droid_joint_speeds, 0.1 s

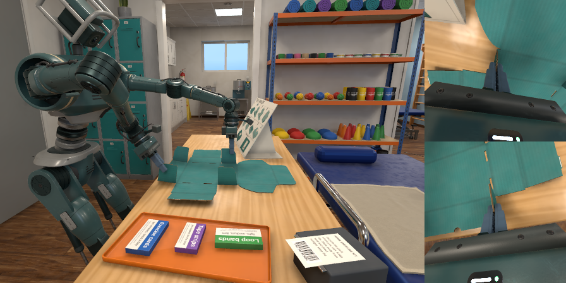R joints 98 32 -133 133 -150 71 -58, 389 -128 62, 58 3 -82, 1 -100 -3, 2. L joints 85 3 -111 29 107 -74 25, 636 113 61, 2 -3 -100, 1 -100 3, 2. Torso joints 398. Base. Camera 656 -975 386, -10 96 -25, 100 10 -1

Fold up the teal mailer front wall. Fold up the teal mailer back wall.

[0.04, 0.24, 0.64, -0.78, 2.10, -0.45, -1.77, 0.97, 0.32, 0.58, -0.23, 1.43, -0.38, 0.66, 0.86, 0.98, -0.004, 0.000, 0.000, 0.00]
